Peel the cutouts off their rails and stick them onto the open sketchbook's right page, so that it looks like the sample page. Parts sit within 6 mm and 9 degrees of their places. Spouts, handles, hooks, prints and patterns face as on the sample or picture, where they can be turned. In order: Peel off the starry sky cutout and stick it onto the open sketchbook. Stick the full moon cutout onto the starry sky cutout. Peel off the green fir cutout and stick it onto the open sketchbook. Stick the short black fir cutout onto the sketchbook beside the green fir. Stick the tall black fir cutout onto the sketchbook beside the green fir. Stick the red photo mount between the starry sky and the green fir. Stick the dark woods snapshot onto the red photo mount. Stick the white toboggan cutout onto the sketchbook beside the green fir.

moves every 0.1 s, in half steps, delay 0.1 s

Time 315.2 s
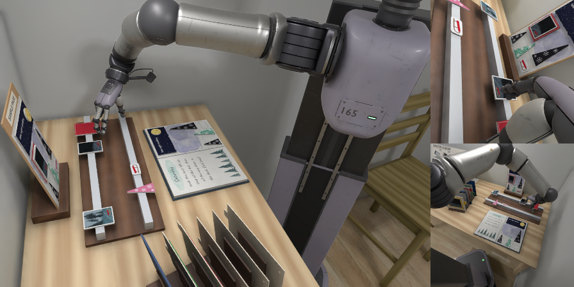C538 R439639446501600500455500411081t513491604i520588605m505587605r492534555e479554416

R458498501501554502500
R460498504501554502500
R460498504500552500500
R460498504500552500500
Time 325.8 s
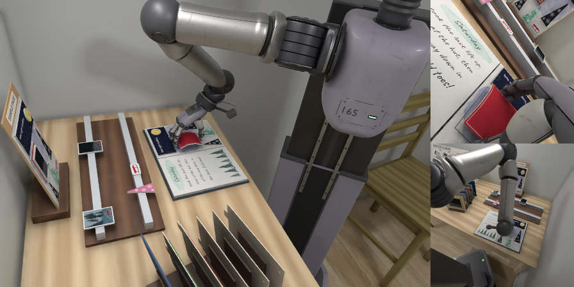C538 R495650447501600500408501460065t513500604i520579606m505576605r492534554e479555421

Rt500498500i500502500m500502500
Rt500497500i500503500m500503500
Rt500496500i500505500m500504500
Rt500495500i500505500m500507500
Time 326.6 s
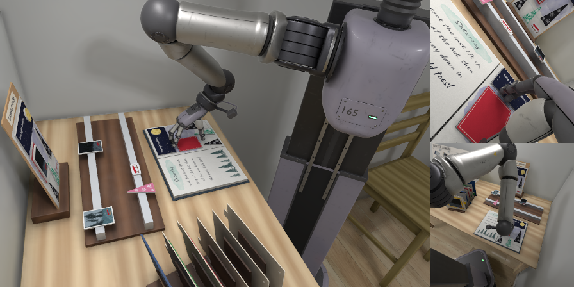C538 R495650447501600500408501460079t512492604i520585606m505582606r492534555e479555421

hold
Rm500507499
Rm500503499
Rm500499500
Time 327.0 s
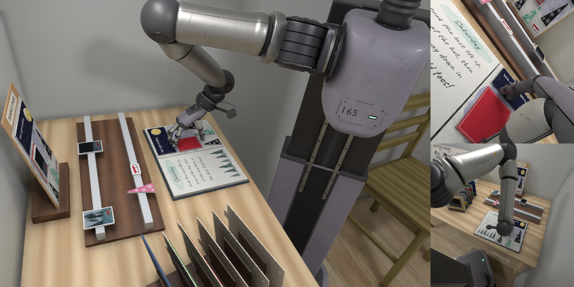C538 R494650447501600500408501460081t512492604i520585606m505588605r492534555e479555421

Rm500498500
Rm500498501
hold
R502496499
R502492499
R502488499
R502486499
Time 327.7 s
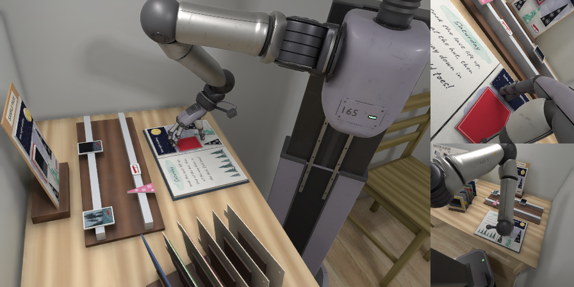C538 R495650447501600500408501460080t512493604i520585606m505586606r492534555e479555421

R502486499
hold
hold
hold
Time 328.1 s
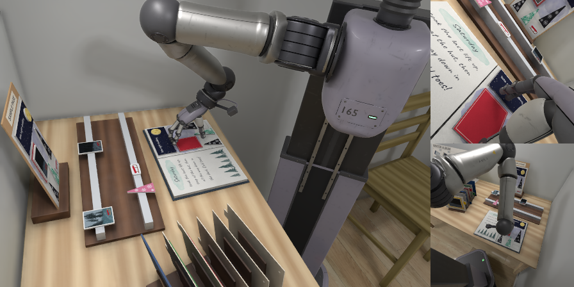C538 R495648447501600500408501460080t512493604i520585606m505586606r492534555e479555419

hold
R500500500t500505501i500498500m500497500
Rt500513501i500490500m500489500
Rt500512500m500489500
R499500502t500509499i500491499m500489499
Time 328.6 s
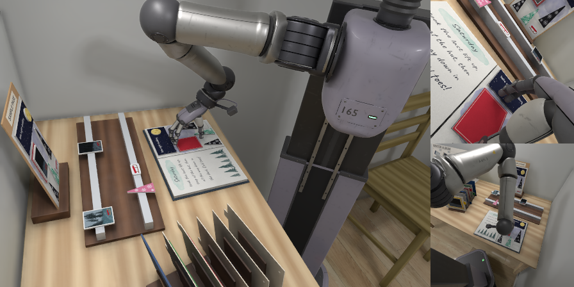C538 R495648447501600500408501460065t513501605i520578606m505579606r492534555e479554419

R499500502t500507499i500491499m500488499
R499502502t500510500i500489500m500489500
R499502502t500505500i500495500m500495500
R499502502t500504500i500495500m500497500
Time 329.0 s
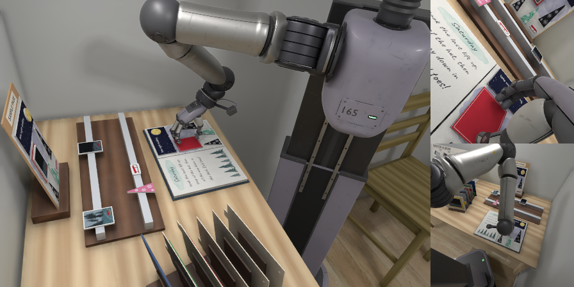C538 R494648448501600500408501460042t513512605i520567605m505565605r492534555e479555419

Rt500501500i500499500
R501500502t500509499i500495499m500495499r500500499
R501500502500498500500t500503500i500499500m500499500r500499500
R501502502t501510498i500494499m500495499r500500499
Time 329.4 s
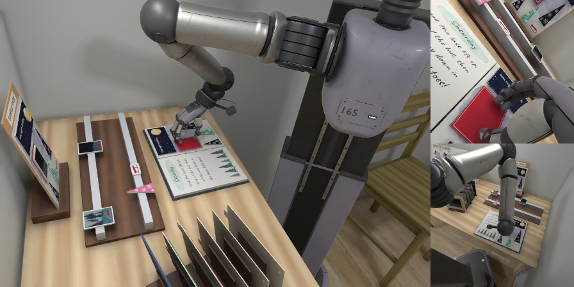C538 R494649448501600500408501460033t513517604i520563605m505562605r492534555e479555420

R499502504t500497500i500501500m500502500r500500501
hold
R499502502i500503501m500503501
hold
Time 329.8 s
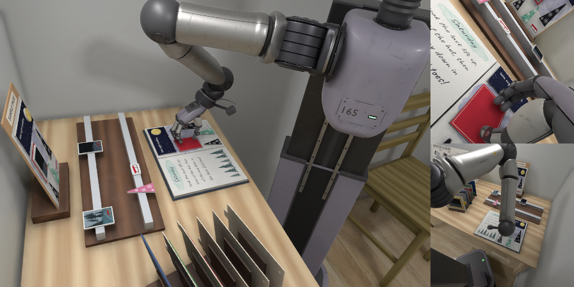C538 R494649449501600500409501459034t513516604i520563605m505563604r492534556e479555421

R499500502
R500500500
R502506501
R502512499
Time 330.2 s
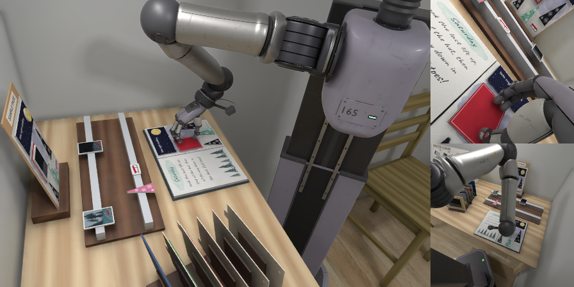C538 R494649449501600500409501459036t513515604i520563606m505564605r492534556e479555421

hold
hold
R501498498
R501492496
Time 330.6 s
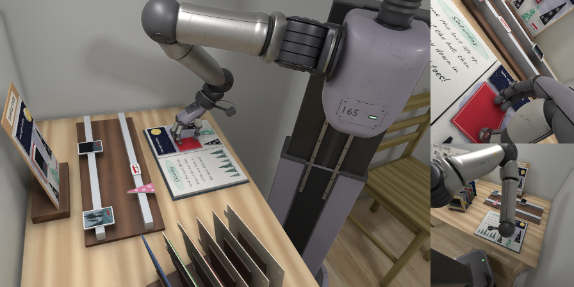C538 R494650449500600500409500459036t513515604i520563605m505564605r492534556e479556422

R509490484
R514490471
R515494469
R510502478
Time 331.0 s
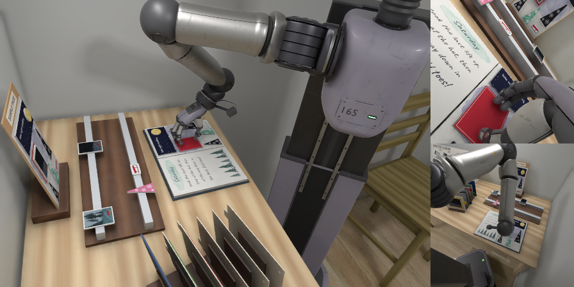C538 R495649447501600500409501459036t513515604i520563606m505564605r492534556e479555420

R505508489
R503512497
hold
hold
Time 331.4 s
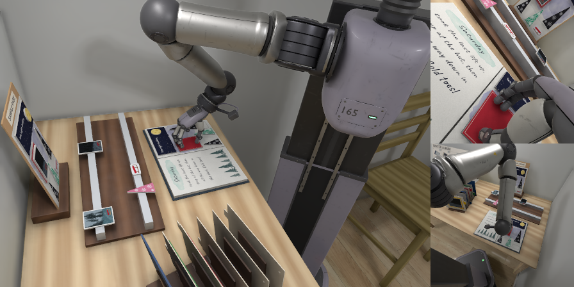C538 R496650445501600500409500459036t513515604i520563605m505564605r492534556e479555420

R502498499500500500500
R501492498
R500486500i501500500m501500500
R500484500
hold
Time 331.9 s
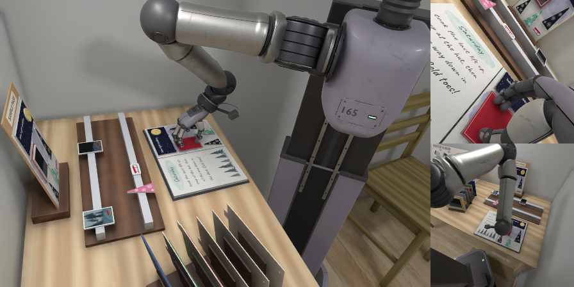C538 R495650445500600500409500459036t513515604i520564606m505564605r492534556e479555420

R502492499
hold
Rm499500500
Ri499500500
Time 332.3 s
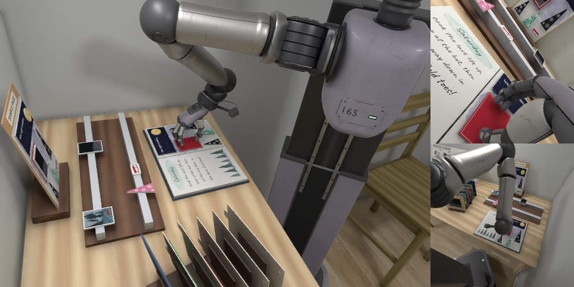C538 R495648445500600500409500459036t513515604i520564606m506564605r492534556e479554419

hold
R501496498t500496500i500504500m500504500
R497478497t500487500i500513500m500513500e502486486
R487458494t500482500i500518500m500518500
R458446487
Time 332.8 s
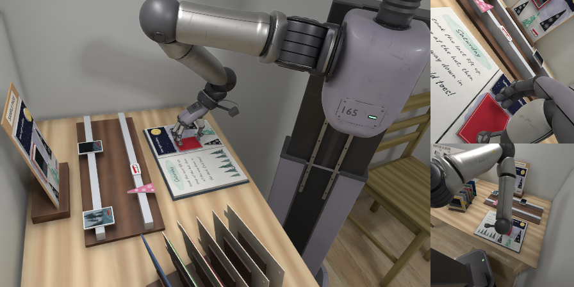C538 R495647445501600500409500459052t513508604i520572606m505572605r492534556e479554418

R423446477
R392460469
R373476464
R363488461500502500500
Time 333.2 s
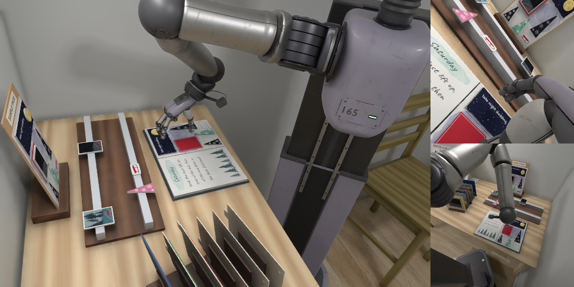C538 R484640442501600500409501459073t513496604i520582606m505582605r492534556e480548407

R362494459499504502500
R362496459499506502500
R362496459499506502500
R360496460500506500500
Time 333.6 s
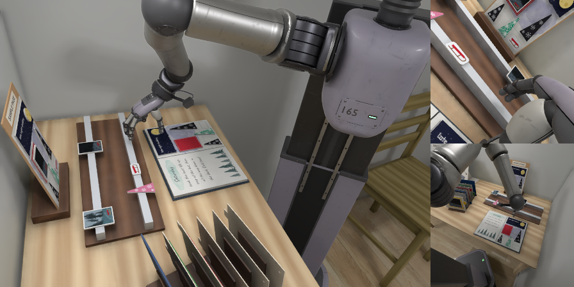C538 R463639436501600500408501461074t513496604i520582606m505582605r492534556e484542398

R361496461502506501500
R365498462501506502500
R375498464501506502500
R398498471499506502500
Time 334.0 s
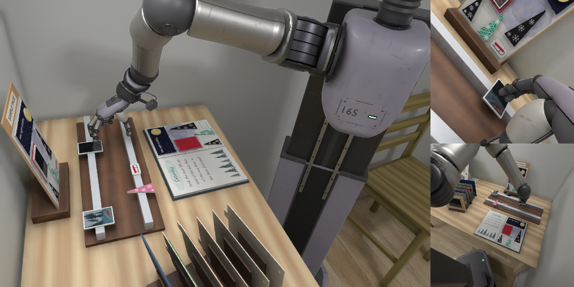C538 R441639430501600500407501464074t513496604i520582606m505582605r492534556e485542395

R427496478
R458496489
hold
hold
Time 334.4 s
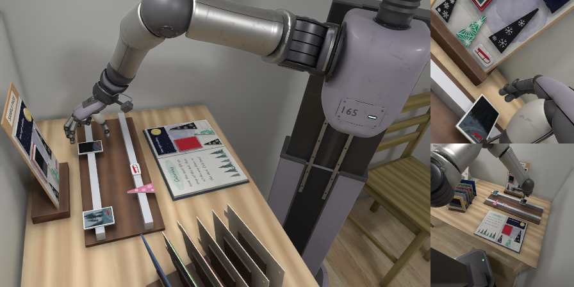C538 R430639427501600499406501466074t513496604i520582606m505582605r492534556e484543397

hold
hold
R501506498
R502512499
R502522499502500501500
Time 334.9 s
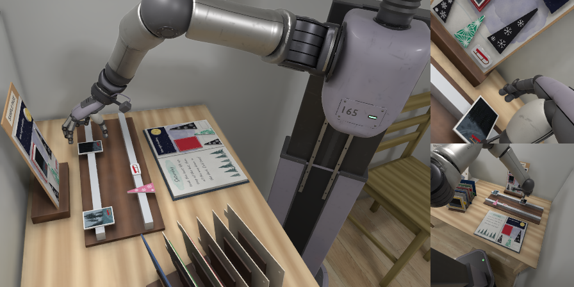C538 R429639427501600499406500466074t513496604i520582606m505582605r492534556e484543397

R502530501
R502534501
R502534499501500502500
R502528499
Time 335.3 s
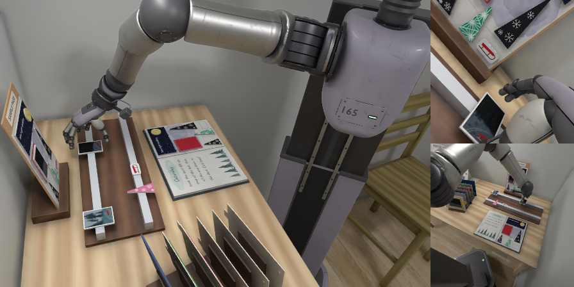C538 R429644427501600500406501466074t513496604i520582606m505582605r492534556e483546398

R502520499
R502512499
hold
hold
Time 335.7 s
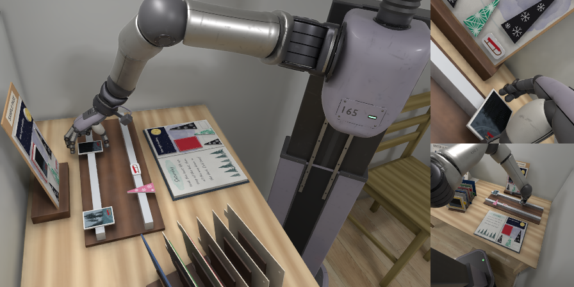C538 R429647427500600501406500466074t513496604i520582606m505582605r492534556e482548399

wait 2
Rt500506500i500496500m500495500
hold
Rt500506500i500496500m500495500
Rt500505500i500496500m500495500
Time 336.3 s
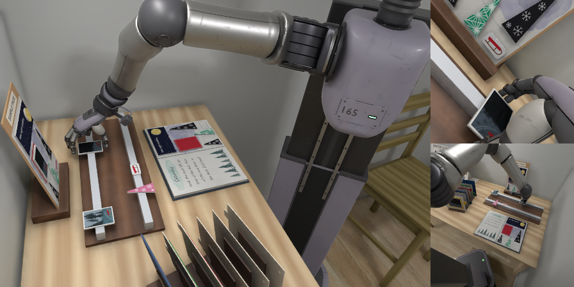C538 R429647427500600501406500466066t513501604i520579606m505579605r492534556e482548399

Rt500501500i500496500
Rt500502500i500501500m501500500
Rt500506501i500501500m500499500r500500499
Rt500509501i500499500m500498500r500500497
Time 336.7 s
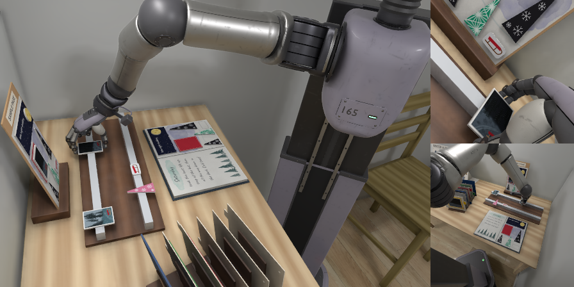C538 R429647427500600501406500466061t513502604i520575606m505575605r492534556e482548399

Rt500509500
Ri500498500m500496500
Rt500504499i500496500m500495499r500500498
Rt500503500m500496500r500500498
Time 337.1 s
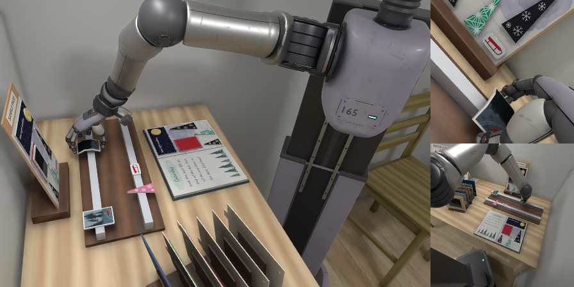C538 R429647427500600501406500466053t513509605i520575606m505574605r492534553e482548399

Rt500502500r500500498
Rm500498500r500501498
Rr500501500
Rt499501500r500500501
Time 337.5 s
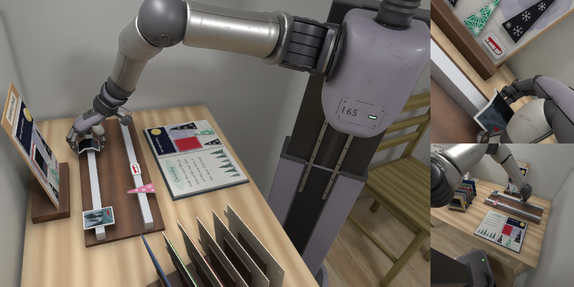C538 R429647427500600501406500466049t513510604i520572606m505571605r492534551e482548399

Rt499500500r500499502
Rr500499502
hold
R502496501m500499500
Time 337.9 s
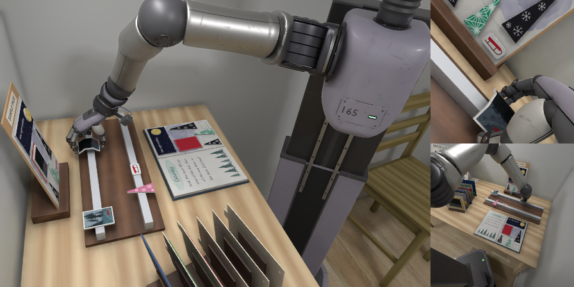C538 R429647427500600501406500466049t512510604i520572606m505570605r492534552e482548399

R502492501m500499500r500500499
R502486501t500499500i500502500m500502500
R502480499t500498500i500503500m500503500
R502474499
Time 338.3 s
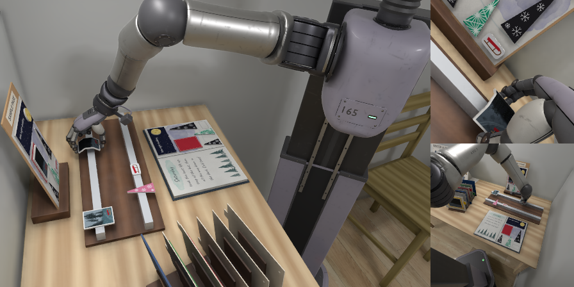C538 R429647427500600501406500466050t512509604i520572606m505571605r492534552e482548399

R502468499
R502470501
Rm500499500
hold
